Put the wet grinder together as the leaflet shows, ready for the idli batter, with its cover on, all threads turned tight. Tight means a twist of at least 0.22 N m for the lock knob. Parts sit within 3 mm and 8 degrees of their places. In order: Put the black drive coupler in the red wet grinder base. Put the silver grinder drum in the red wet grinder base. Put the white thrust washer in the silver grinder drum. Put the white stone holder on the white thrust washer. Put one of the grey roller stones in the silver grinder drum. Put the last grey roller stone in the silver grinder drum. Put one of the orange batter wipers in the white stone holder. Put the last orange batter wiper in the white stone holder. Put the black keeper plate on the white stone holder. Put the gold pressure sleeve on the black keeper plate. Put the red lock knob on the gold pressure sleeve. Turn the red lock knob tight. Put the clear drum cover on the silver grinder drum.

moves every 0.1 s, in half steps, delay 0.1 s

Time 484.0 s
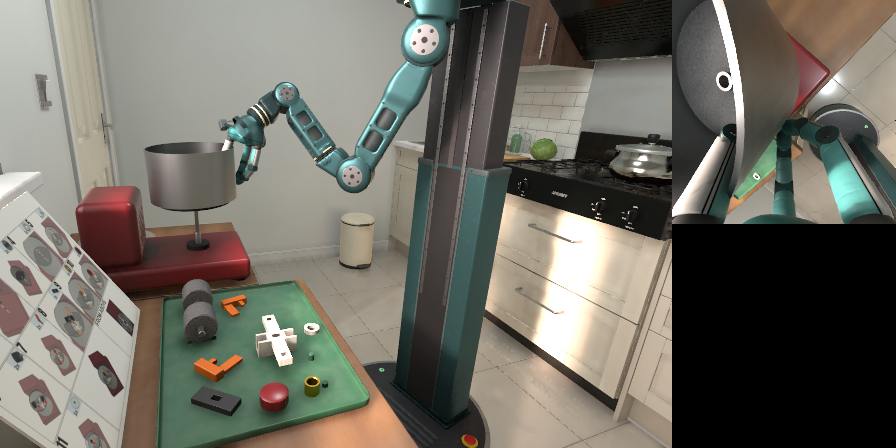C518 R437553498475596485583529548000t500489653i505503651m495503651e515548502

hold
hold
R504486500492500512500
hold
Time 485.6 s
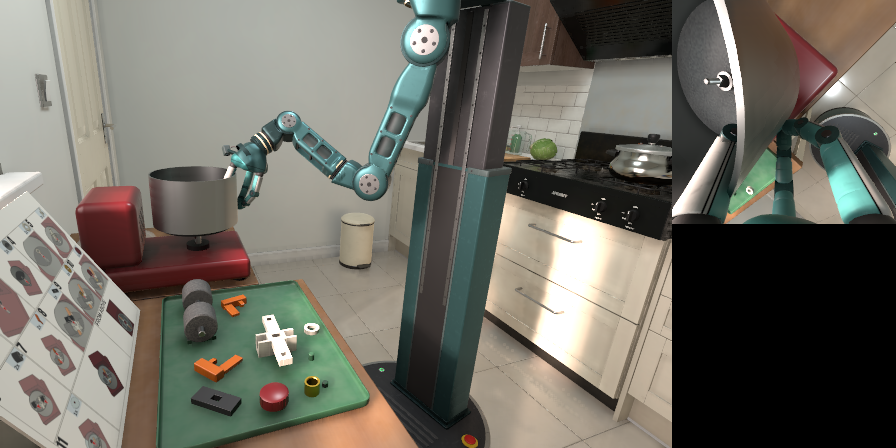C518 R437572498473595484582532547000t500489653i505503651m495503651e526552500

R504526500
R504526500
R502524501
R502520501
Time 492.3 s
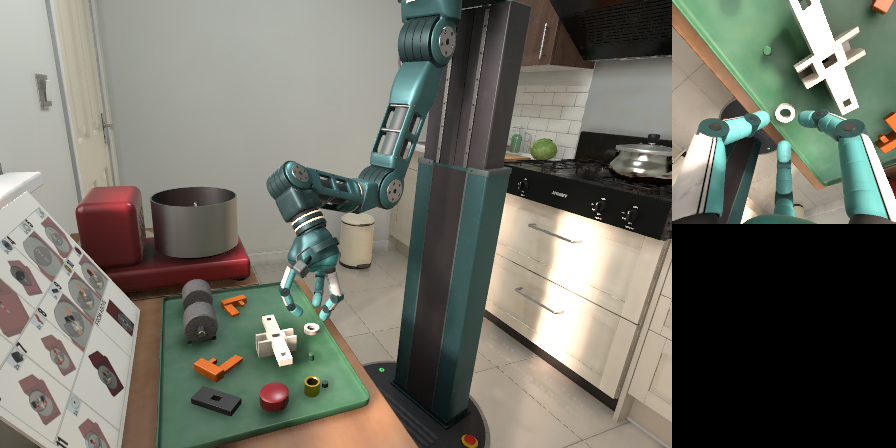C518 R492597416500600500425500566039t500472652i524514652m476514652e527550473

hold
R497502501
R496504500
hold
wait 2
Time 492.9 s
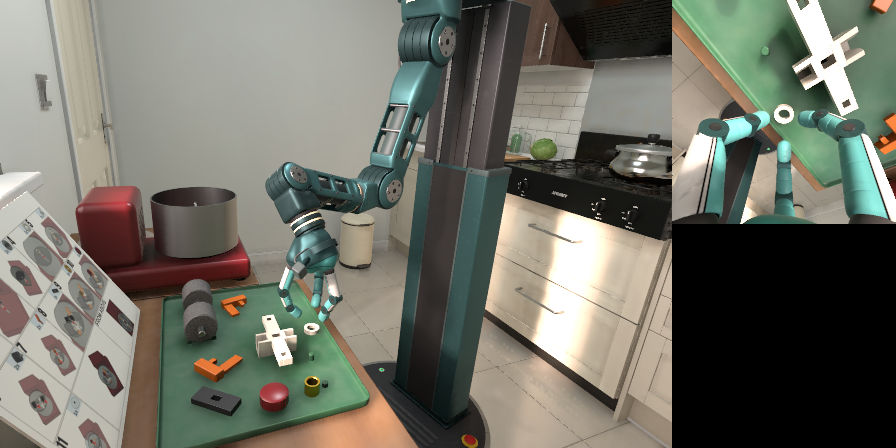C518 R492598416500600500425500566039t500472652i524514652m476514652e526550472

R500512500
R502524501
R502532501
R500532500
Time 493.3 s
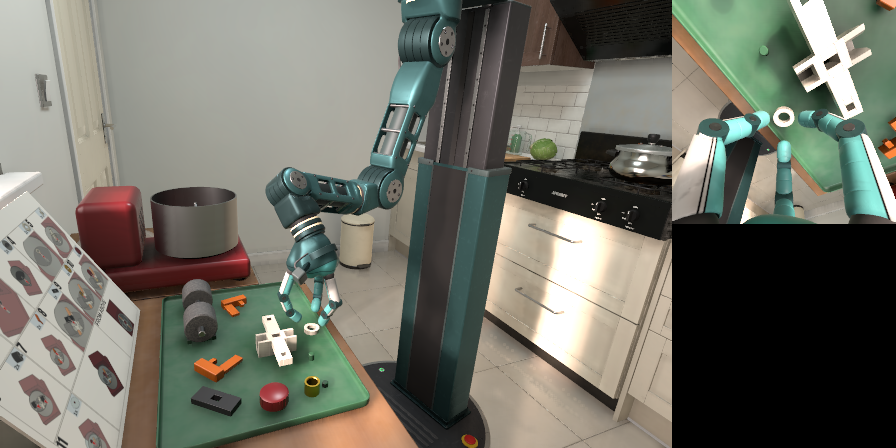C518 R492602416500600500425500566039t500472652i524514652m476514652e527550473

R500528500
R500520500
R500510500
hold
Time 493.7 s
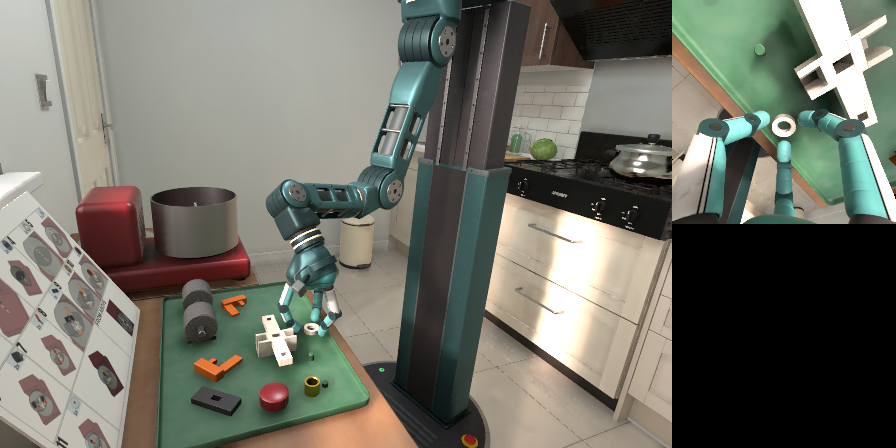C518 R492607416500600500425500566039t500472652i524514652m476514652e527550473

hold
Rt500502500i498499500m501499500
Rt500504500i497498500m503498500
Rt500504500
Rt500504500i497498500m503498500
Rt500504500i497498500m503498500
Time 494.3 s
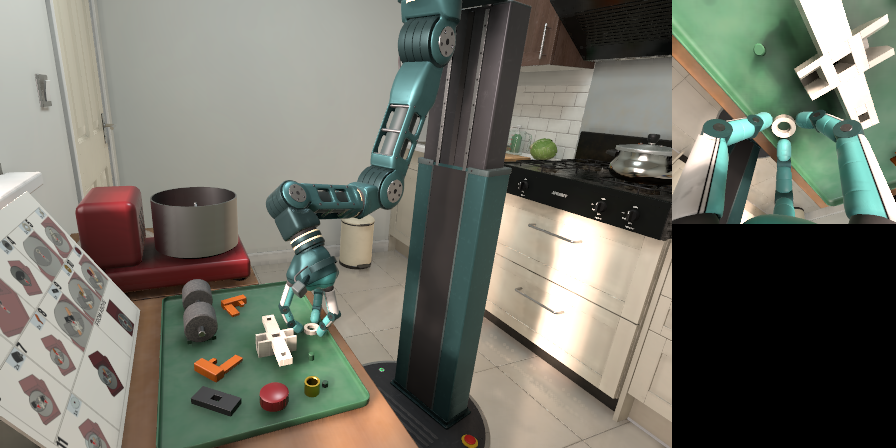C518 R492607416500600500425500566032t500476652i521512652m479512652e527550473

Rt500504500i497498500m503498500
Rt500504500i496498500m503498500
Rt500502500i496498500m504498500
Rt500503499i496498499m503498499
Rt500508496i490494494m510494494
R500502500t500514493i483490490m517490490
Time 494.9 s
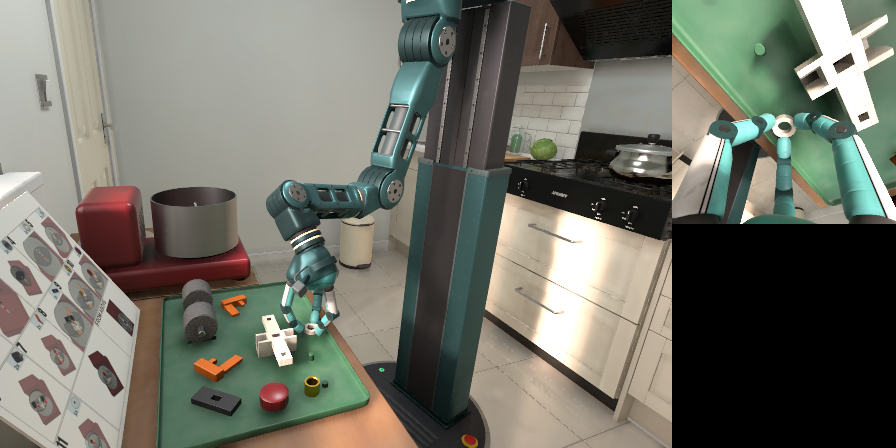C518 R492606416500600500425500566025t500479652i518511653m482511652e527550473

Rt500510495i487492493m513493493
R502502501t500503499i494496497m507496497
R502490501t500503499i493496497m507496497
R500474500t500504498i492495496m508495496
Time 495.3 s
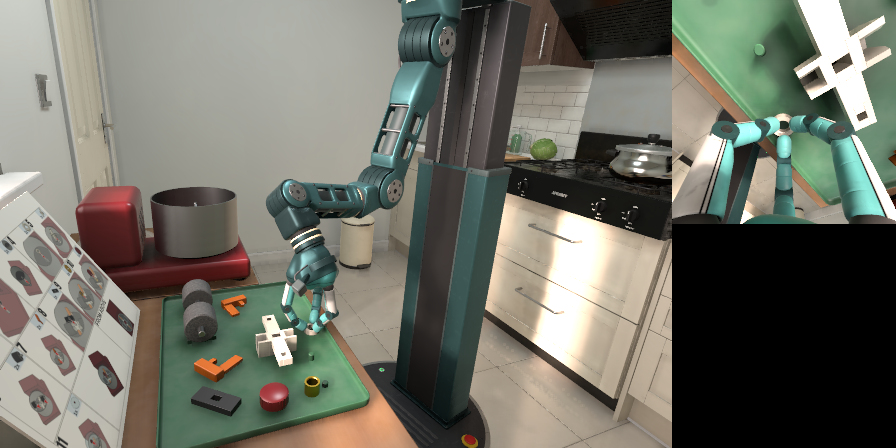C518 R492606417500600500425500566016t500485650i514508650m485508650e527550473

R498462499i491495495m509495495
R500462500t500506497i490494494m510494494
R500468500t500507497i489494494m511493494
R500478500t500508496i488493493m512493493
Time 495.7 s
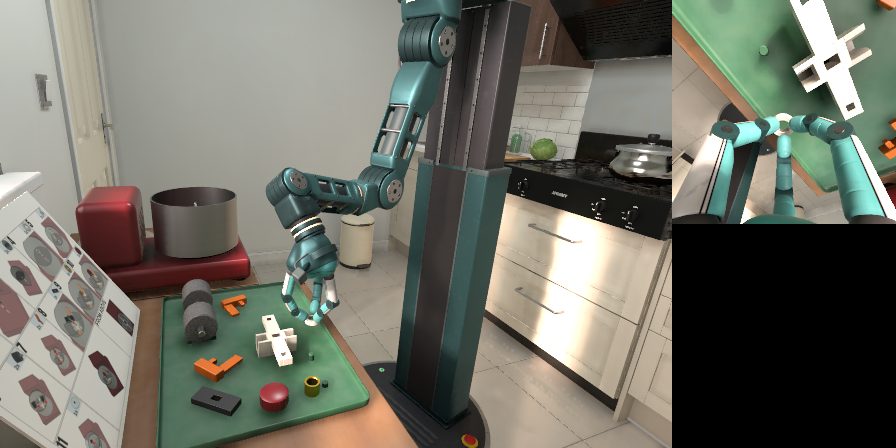C518 R492599417500600500425500566016t500485650i514508650m485508650e527550473

R500488500i487493493m513492493
Rt500509495i487492492m514492492
hold
hold
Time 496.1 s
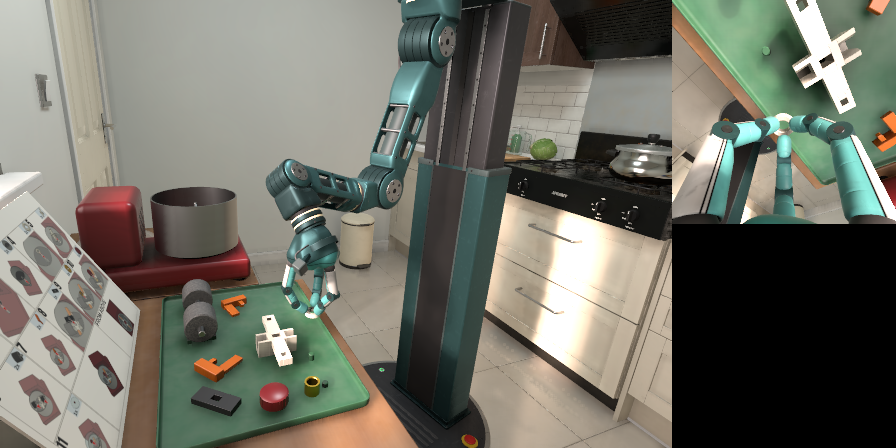C518 R492597417500600500425500566016t500485650i514508650m485508650e526550472

R492484507494506504500
R483466516487512509500
R468450534479522516500
R455442547474532521500
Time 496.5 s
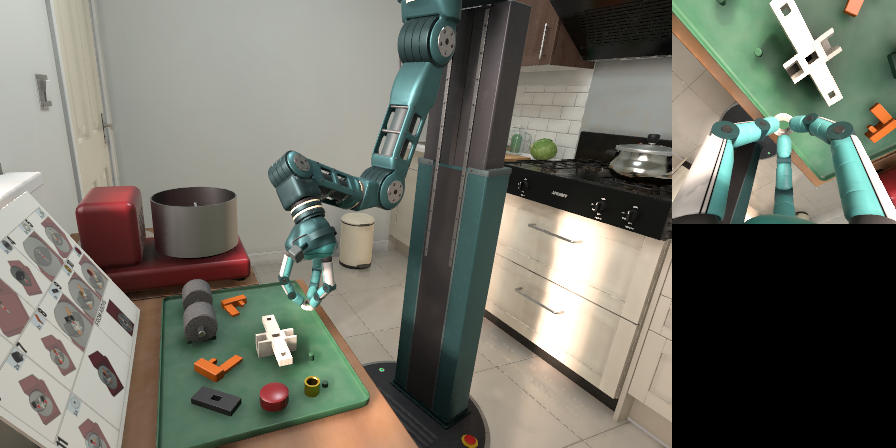C518 R488590420493599492431502572016t500485650i514508650m485508650e529551477

R444438555474538521500
R438438559478538518500
R434440559482540514500
R431442560489540508500
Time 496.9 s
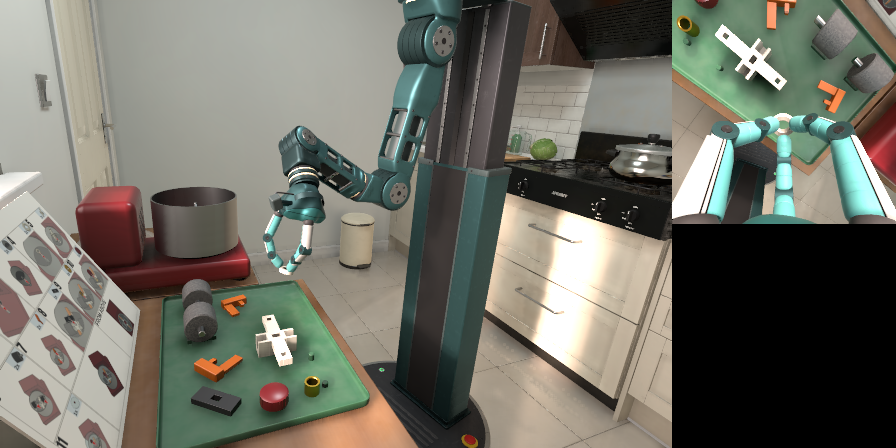C518 R475577431477595479453508588016t500485650i514508650m485508650e533553485

R431446560494538504500
R430446562496538500500
R430448562496538498500
R428450563498538499500
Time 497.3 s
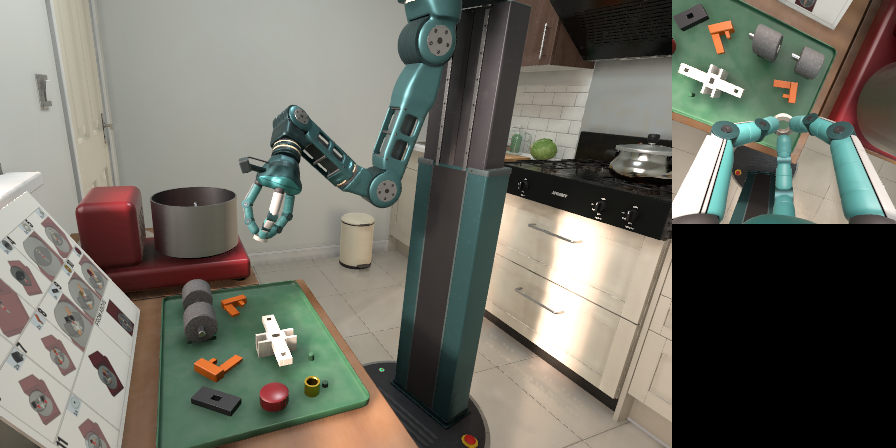C518 R460566444471594482478512597016t500485650i514508650m485508650e525552487

R428452563498538499500
R428454563498536499500
R427456565496536498500
R424460565496536498500
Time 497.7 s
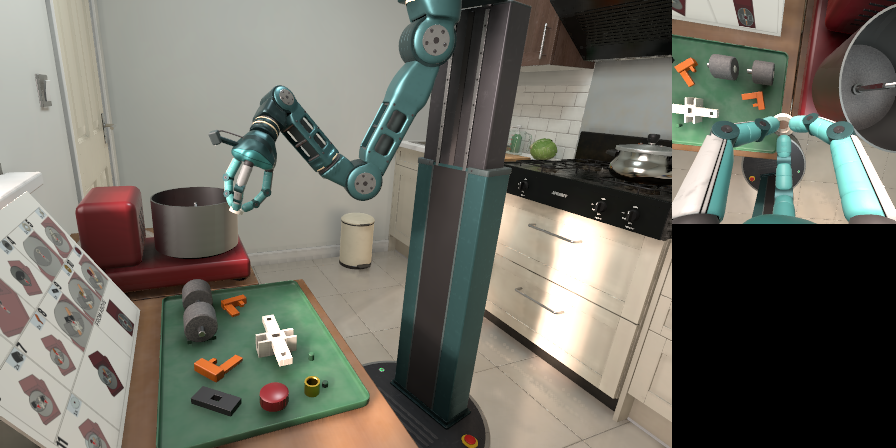C518 R445556458468594488505514599016t500485650i514508650m485508650e514548489

R423466567497536496500
R420470568499534493500
R420478568499534484500
R418488569501534474500
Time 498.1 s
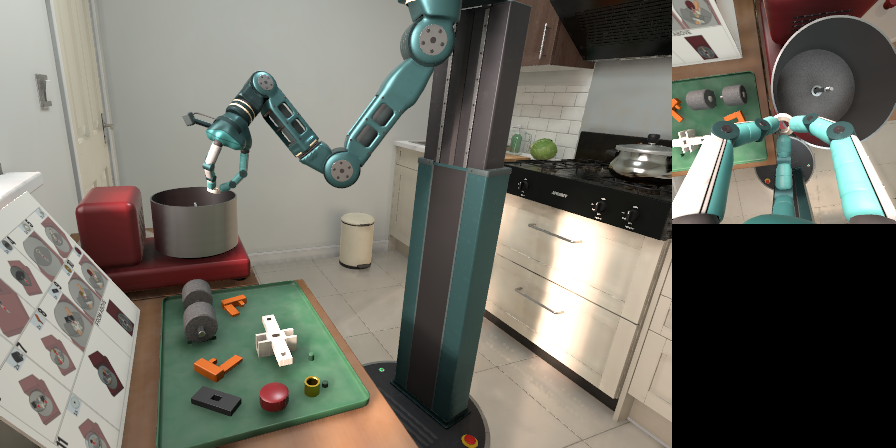C518 R429550472473596494531514594016t500485650i514508650m485508650e500540493

R423508563503532466500
R434526555503528461500
R456542536503518470500
R476546522502510483500
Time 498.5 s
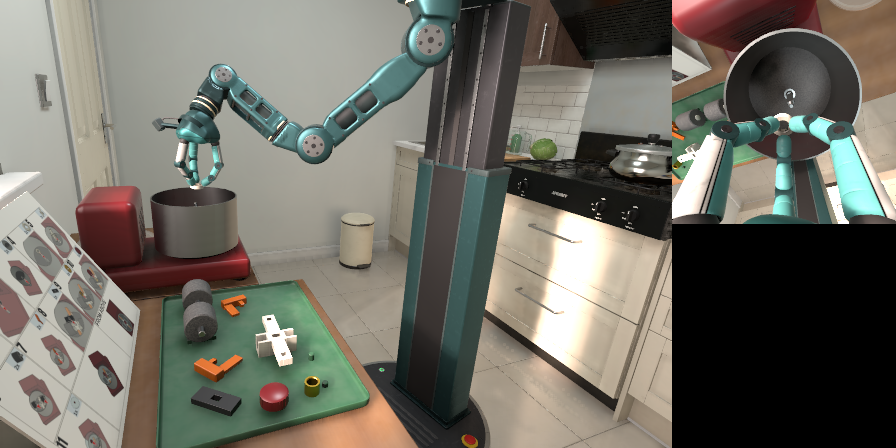C518 R416554484497600499551502586016t500485650i514508650m485508650e485527497

R492540507502504492500
R497526501
R499514497
hold
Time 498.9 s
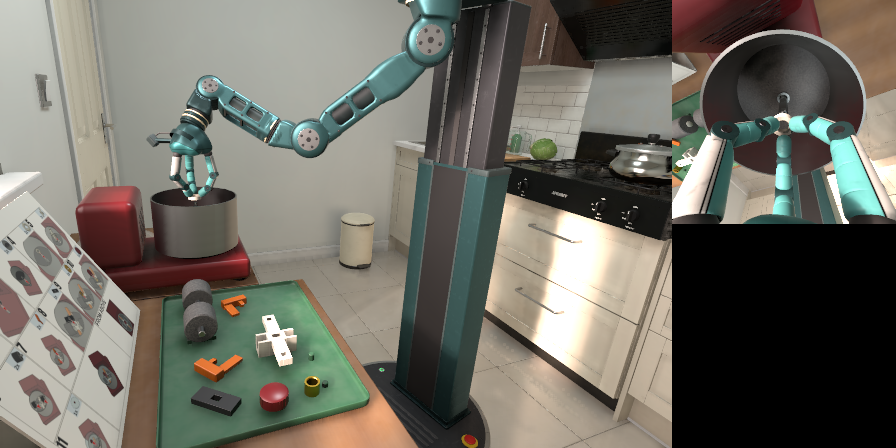C518 R414560485501600500552500585016t500485650i514508650m485508650e485526497

hold
R500500500
hold
R502508501
R502518501497500501500
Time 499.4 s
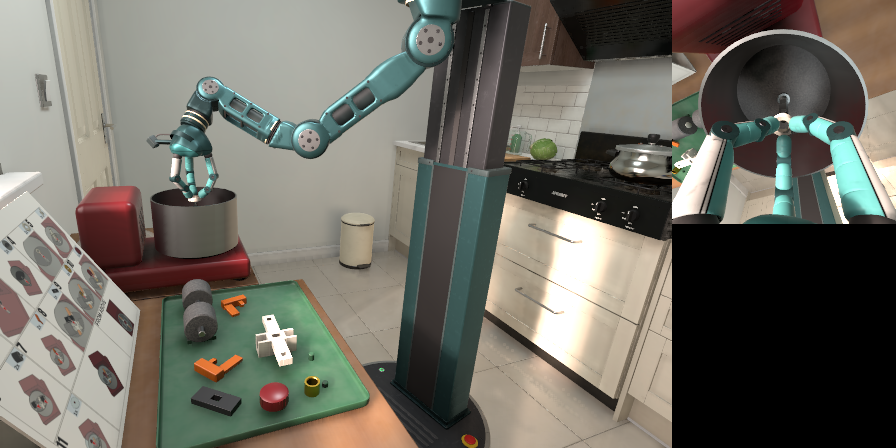C518 R414561485501600500552500585016t500485650i514508650m485508650e485526497

R501530503
R499538502
R500542500
R501544498
